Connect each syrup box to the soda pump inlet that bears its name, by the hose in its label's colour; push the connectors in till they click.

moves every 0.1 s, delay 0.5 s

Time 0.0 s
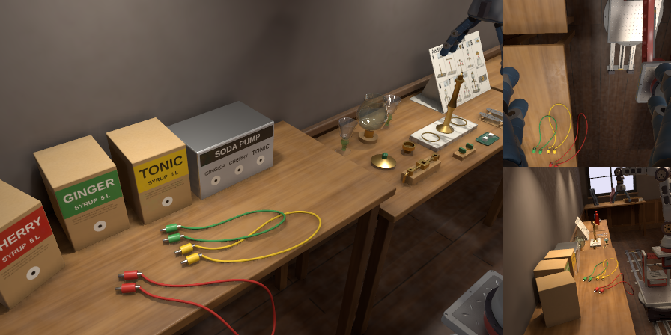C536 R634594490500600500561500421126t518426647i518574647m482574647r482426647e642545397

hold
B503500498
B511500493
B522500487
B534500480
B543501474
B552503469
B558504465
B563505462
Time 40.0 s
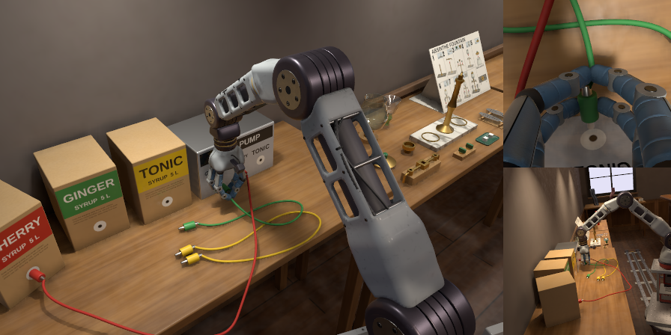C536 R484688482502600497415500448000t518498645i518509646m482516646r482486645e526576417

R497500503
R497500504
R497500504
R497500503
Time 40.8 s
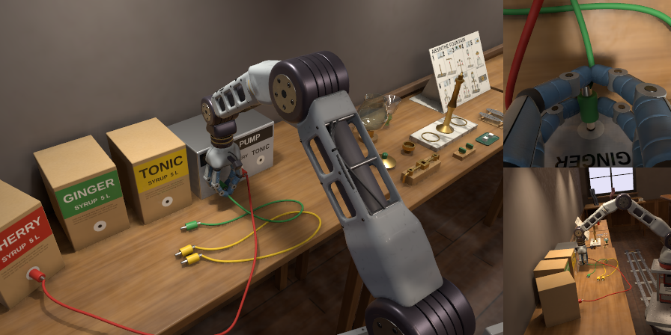C536 R482688486502600497417500445000t518499645i518510647m482516646r482486645e525578419

R499499501505500503500
R499499501505500503500
R500498501504500503500
R499498501503500503500
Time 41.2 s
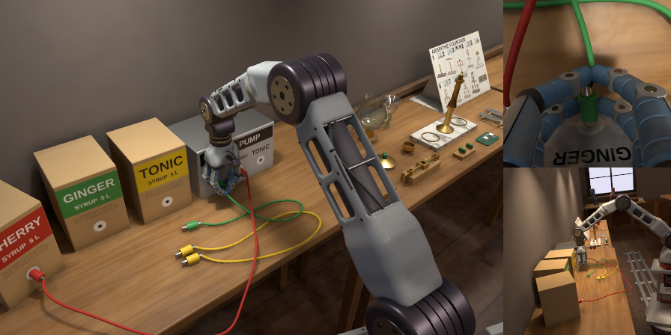C536 R481688487502600497416500445000t518499645i518510647m482516646r482486645e524580420

R498498503
R497498504
R497498505501500500500
R496497505
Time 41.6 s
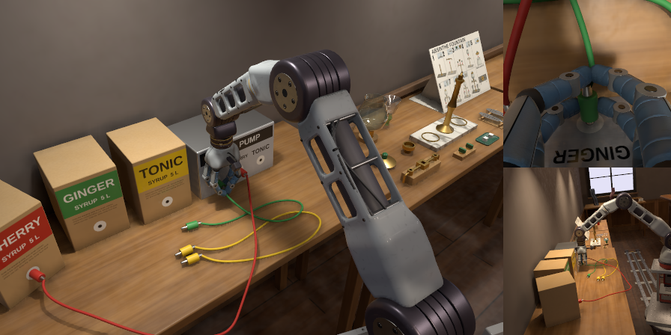C536 R480689488499600502416500445000t518499645i518510647m482516646r482486645e525577418

R495498506
R495498507
R494498508
R495498506
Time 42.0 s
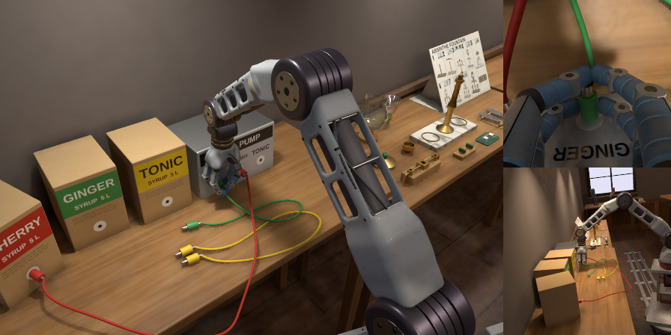C536 R480688488497600504416500445000t518499645i518510647m482516646r482486645e526577417

hold
hold
R498498503t500529479i500456465m500455469r500542471
R500498500t500514490i500471482m500470484r500528485
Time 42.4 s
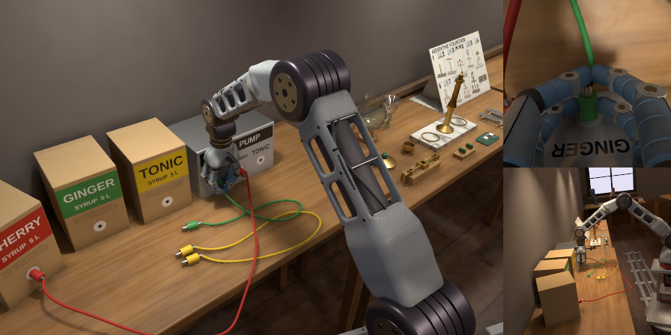C536 R479688489497600504416500445000t518499645i518510647m482516646r482486645e525578418

R500497499t500490499i500499496m500494497r500503498
R501495499t500478502i500514500m500507501r500490502
R503488496501499500500t500477502i500516500m500509500r500490501
R505481491500497500500t500484502i500516502m500510501r500491501
R504477482500490500500t500496500i500506500m500505500r500496500
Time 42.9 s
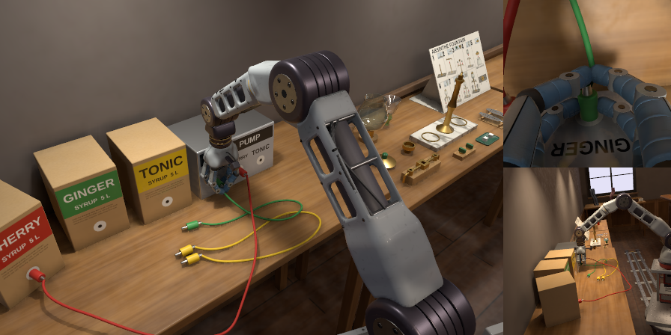C536 R479688489497600504416500445000t518499645i518510647m482516646r482486645e525578418

R501477476500482500500i500501500m500501500r500499500
R495482474500475500500i500498500m500499500r500501500
R490489476500470500500
R485494477500468500500
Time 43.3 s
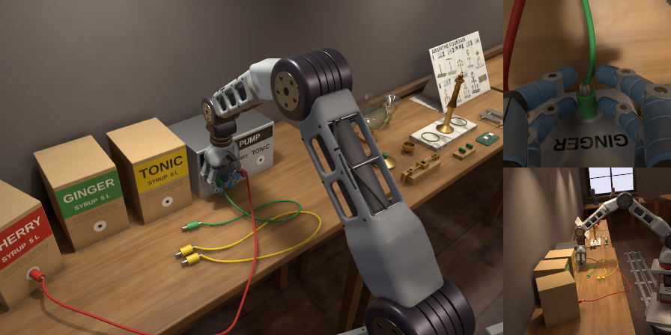C536 R480686489497600506417500445024t518480646i518519646m482520646r482479646e526576416

R483496479500467500500
R480498480500467499500
R480499481501468499500
R478500481500468500500
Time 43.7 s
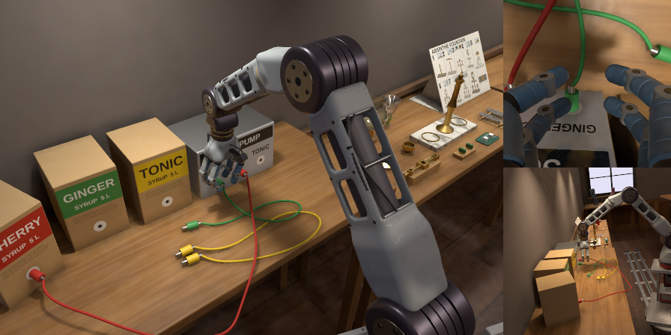C536 R480677481496600505429500430034t518475646i518525646m482525647r482475647e529568408

R478500481500469500500
R480501483500472500500
R482502486500476500500
R487502490500483500500
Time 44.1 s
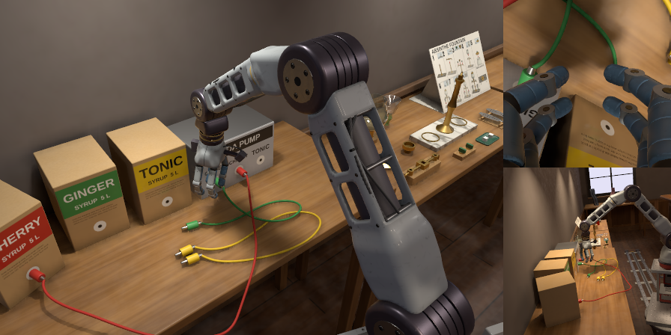C536 R473675470494600503475501403033t518475646i518524646m482524647r482476647e527566404

R491501492500489500500
R496500496500495500500
hold
hold
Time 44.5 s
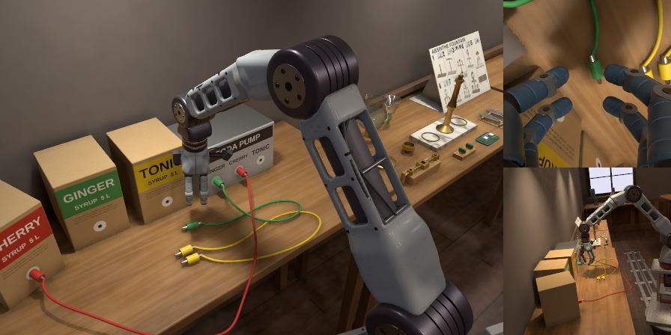C536 R463675462494600500520502402033t518475646i518524646m482524647r482476647e523566401

R502507502499499499500
R505515503499497498500
R508523504500497498500
R510526505501497498500
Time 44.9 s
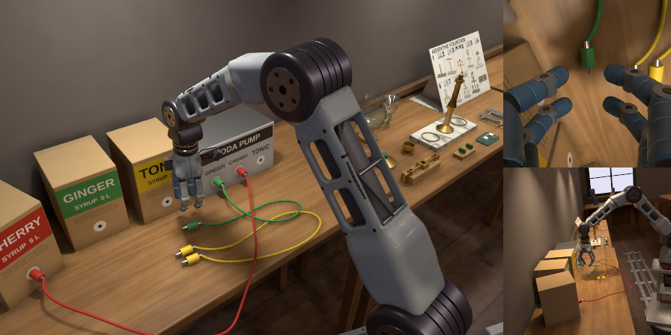C536 R459675459494600499538502407033t518475646i518524646m482524647r482476647e521567400

R510530505501497498500
R508529504501497499500
R505524503
R502519501
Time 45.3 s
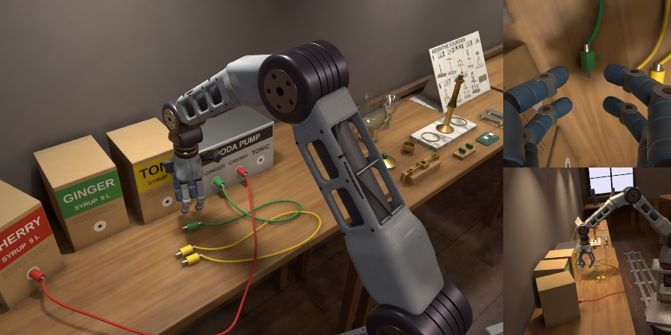C536 R460677459495600498539500408033t518475646i518524646m482524647r482476647e520568401

R501514500
R500510500
R500506500
R500504500
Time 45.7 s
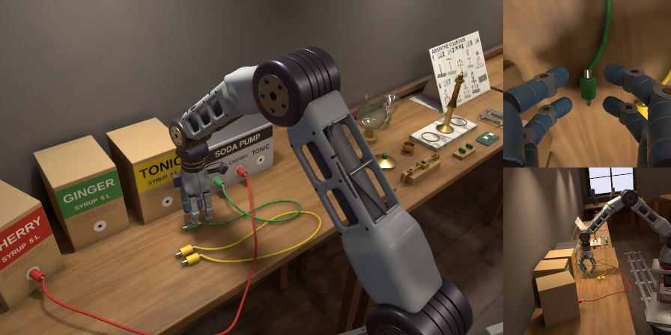C536 R464690461498600499544500410033t518475646i518524646m482524647r482476647e518572405

R500502500
hold
hold
Rt500501500i500498500m500498500r500502500
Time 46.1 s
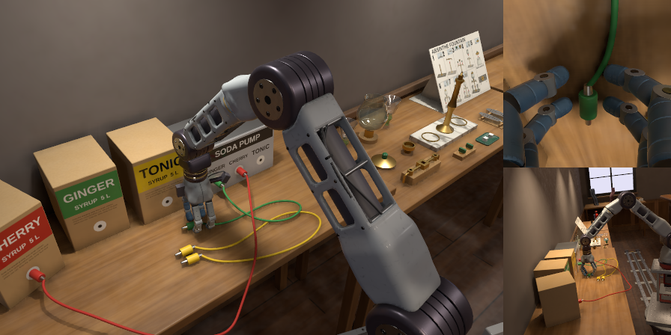C536 R465697462498600499544500410033t518475646i518524646m482524647r482476647e516575408

Rt500504500i500495500m500495500r500505500
Rr500505500
Rt500504500i500496500m500495500r500505500
Rt500504500i500496500m500495500r500505500
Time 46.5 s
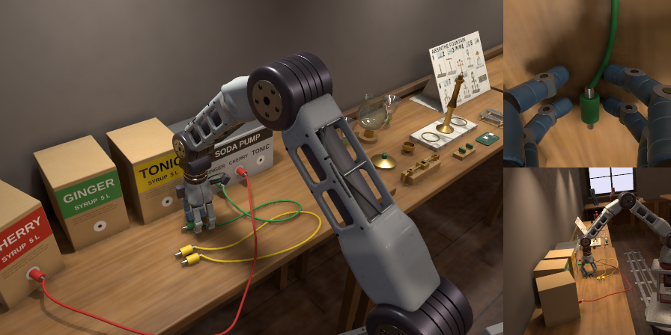C536 R465698462498600499544500410033t518475646i518524646m482524647r482476647e516575408

Rt500504500i500496500m500495500r500505500
Rt500504500i500496500m500495500r500500499
Rt500504500i500495500m500499500r500499499
Rt500504500i500495500m500500499
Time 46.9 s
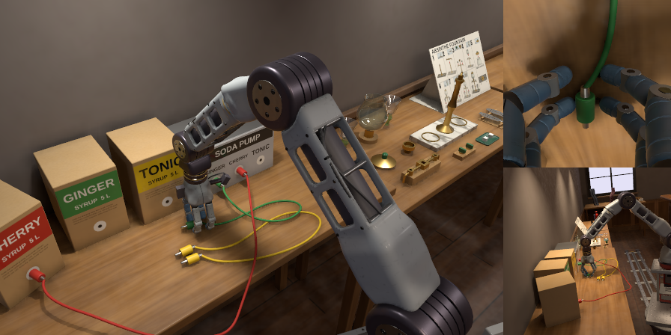C536 R465698462498600499544500410026t518479646i518521646m482521647r482479647e516575408

Rt500504501i500495500m500501500
Rt500504500i500495500m500501500
Rt500505500i500495500r500500501
Rt500505500i500494500
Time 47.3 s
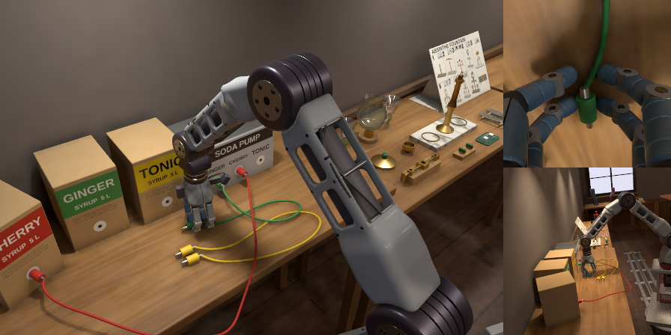C536 R465698462498600499544500410019t518483646i518518647m482516647r482482647e516575408

Rt500505500i500494500r500501500
Rt500506500i500493500
Rt500507499i500492499r500500499
R500502500499500501500t501504499i500496499m500499500r500502500
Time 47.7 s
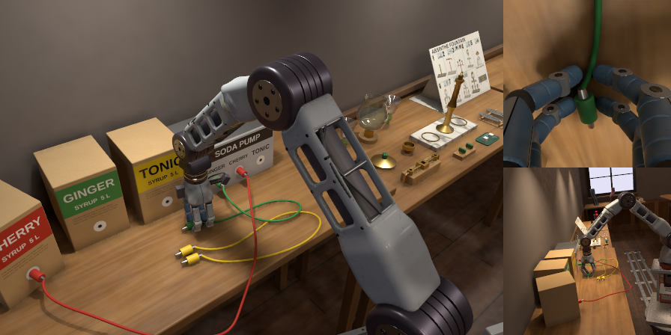C536 R465698462498600499544500410008t518489647i518513647m482517647r482480646e516575408

R500502500t501516491i500476488m500479491r500522492
R500501500t501529482i500459473m500462478r500539479
R499498500t501537472i500450458m500452465r500548466
R499492500501500500500m500453466
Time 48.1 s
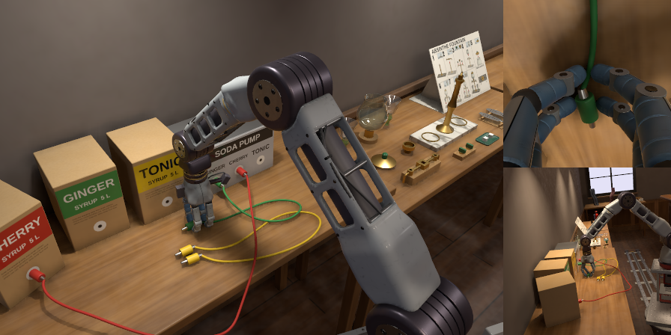C536 R465698462498600500544500410004t518492648i518512648m482517647r482480647e516575408

R497485498501503500500t501536473i500451459r500546467
R494480495500507501500i500452460
R489479491499511501500
R484480486499516501500
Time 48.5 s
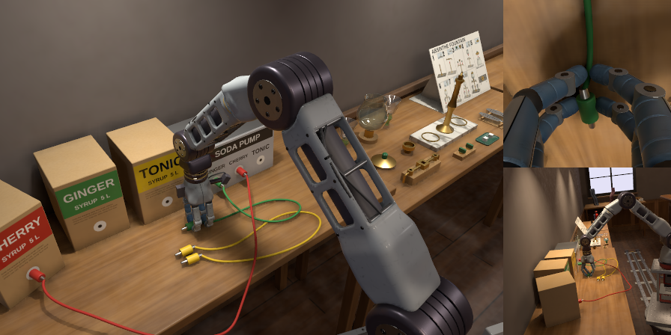C536 R465698461498600499544500410001t518493648i518510648m482515646r482484646e516575408

R479484483499521502500
R477488480499525502500
R475491480500526501500
R474494479500526501500
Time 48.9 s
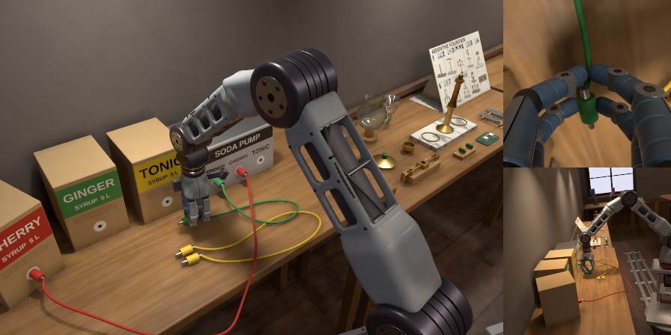C536 R463691460497600499538500407000t518494647i518510647m482514646r482485646e517573406

R474496479500526501500i500453461
R475497480499526501500
R474498480499526500500
R474499480500527500500
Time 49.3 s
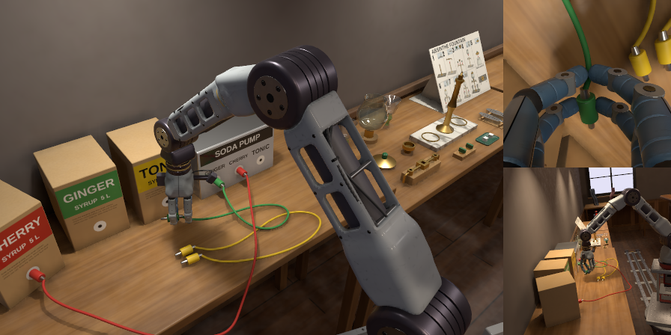C536 R454685452495600500506500400000t518494647i518508647m482514646r482485646e516570400

R473500480500527500500
R473501481500526501500
R471503482500526501500
R470504483500526500500
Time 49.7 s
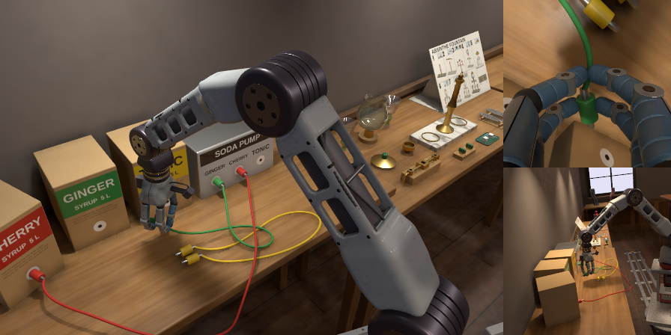C536 R443683444494600502468500405000t518494647i518508647m482514646r482485646e512570395

R470507487499524500500i500455462
R471508491500521500500
R475508498500516500500
R480508503500510501500
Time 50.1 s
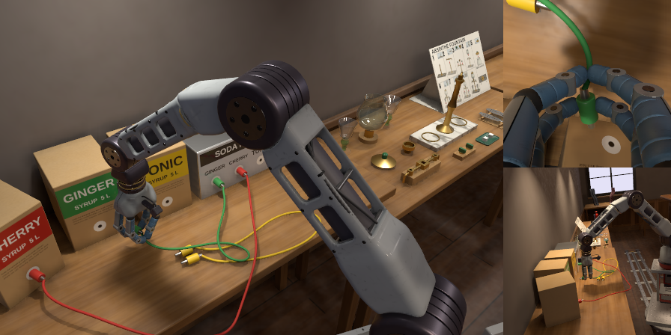C536 R431683435495600504434500425000t518494647i518507646m482514646r482485646e505572391

R486506507500506501500
R491504506
R495503505
hold
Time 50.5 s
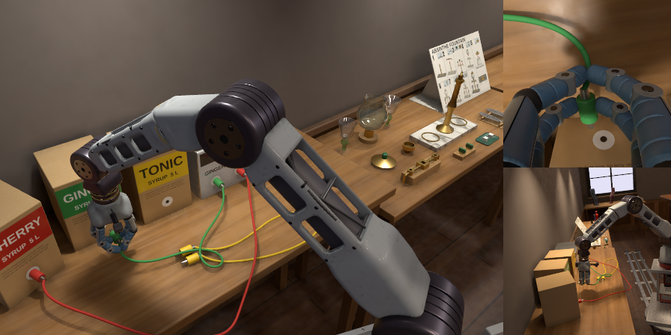C536 R419686430497600505413500451000t518494647i518507646m482514646r482485646e497579389

hold
hold
hold
R499499501500499500500
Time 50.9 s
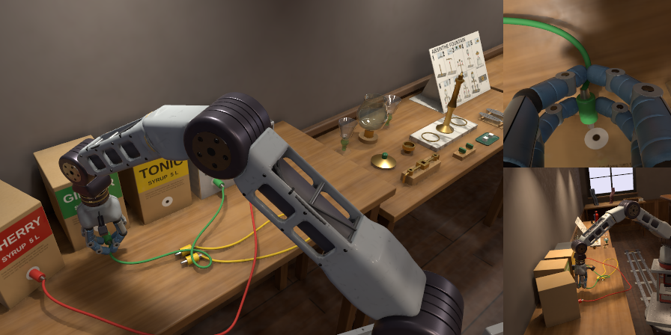C536 R413688433497600505409500458000t518494647i518507646m482514646r482485646e492585390

R499500502500497500500
R499501504500495500500
R499500504500495500500
R498500504500496500500
R497500504
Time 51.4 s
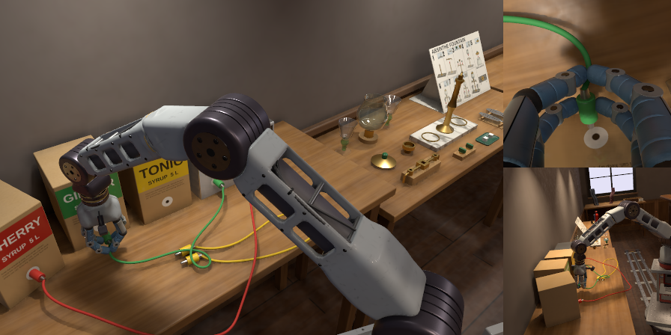C536 R413688433497600506409500458000t518494647i518507646m482514646r482485646e492586391

R497500504
R497499504
R497500504
R497500505
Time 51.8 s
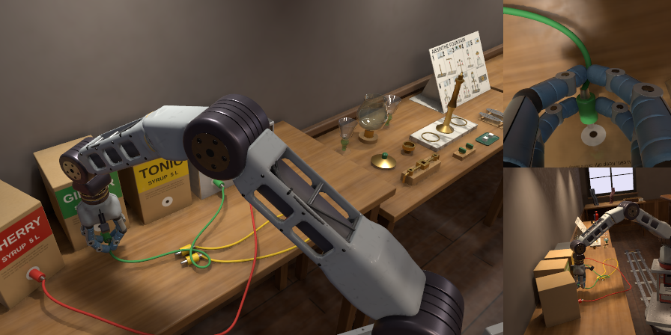C536 R412689434497600505412500452000t518494647i518507646m482514646r482485646e491587392

R497500505
R497500504
R496499504
R496499505
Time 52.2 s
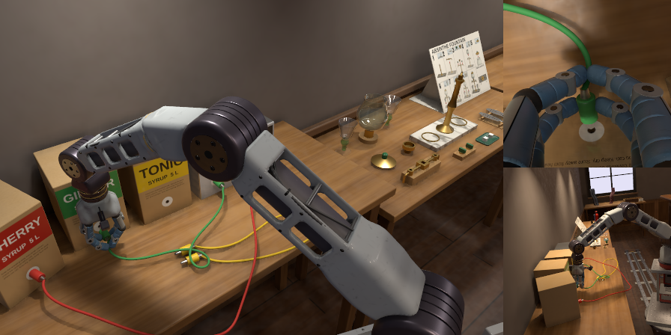C536 R411688436497600505413500451000t518494647i518507646m482514646r482485646e491588392

R496499505500500500500
R496499505
R496499505r500546467
R495499506
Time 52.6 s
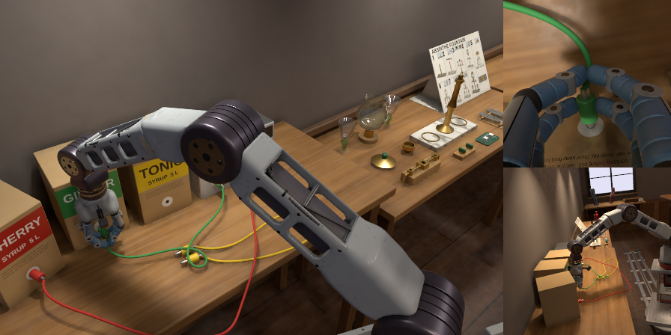C536 R410689438497600505413500451000t518494647i518507646m482514646r482484646e490590394

R495498507
R494498508
R495499507
hold
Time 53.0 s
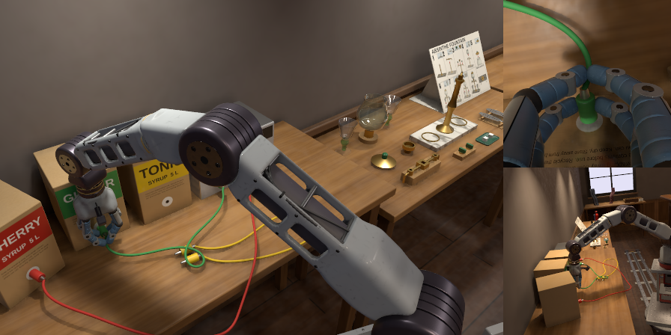C536 R409688439497600505413500451000t518494647i518507646m482514646r482484646e489592395

hold
R499499502t500531477i500458467m500459471r500543471
R501499499t500513490i500478486m500477487r500526487
R501498499t500491498i500506498m500501498r500502498
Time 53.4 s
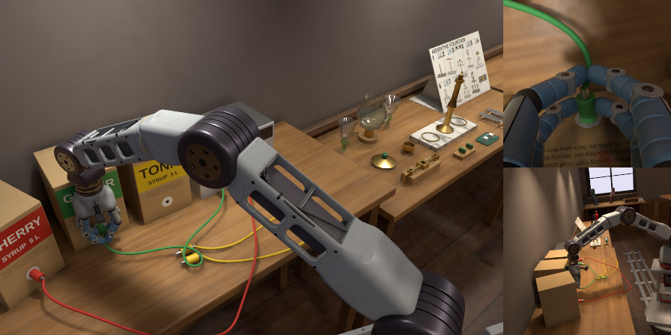C536 R408688441498600504413500451000t518494647i518507646m482513646r482484646e488594395

R502496499t500483500i500517501m500510501r500492501
R504489496500499500500t500482501i500519501m500511501r500492500
R509482493500497500500t500489501i500515501m500510501r500492500
R518479490500491500500t500497500i500505500m500504500r500497500
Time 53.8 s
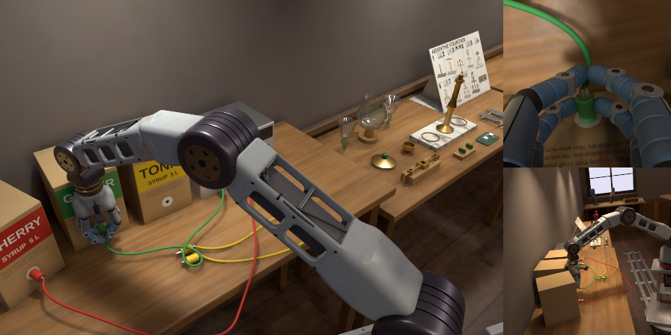C536 R408688440498600505413500451000t518494647i518507646m482513646r482484646e488594395

R527478489501485500500m500500501
R535482491501479500500t500501500i500498500m500498500
R539489495500474499500
R540494499500471499500r500501500
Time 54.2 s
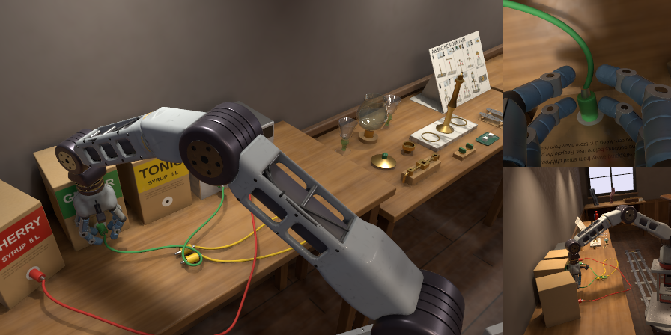C536 R409686440497600505413500451026t518478646i518520646m482521646r482479646e489591394

R539496501500470499500
R540497503500471500500
R539499504500471500500
R540499505500470499500
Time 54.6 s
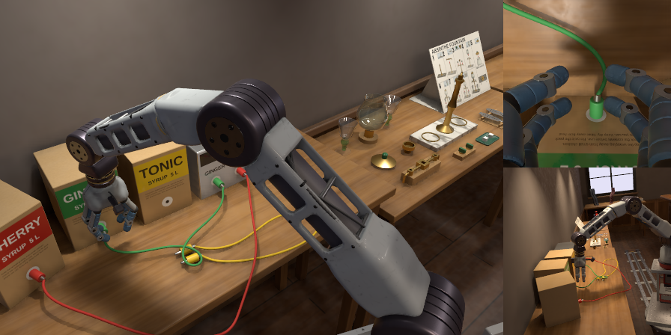C536 R419677436495600505425500433034t518475646i518525646m482525647r482475646e499578390

R540500506500470499500
R540500506500471499500
R539501507501472499500
R536502506501475499500
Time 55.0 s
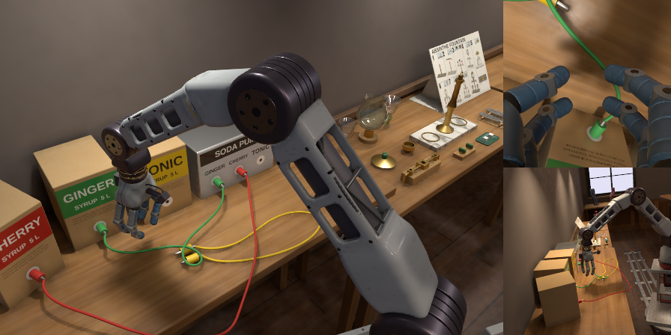C536 R436675436494600503460501408032t518476646i518524646m482524646r482476646e511568389

R531502505500479499500
R523501504500484499500
R516501503500490500500
R508501501500495500500
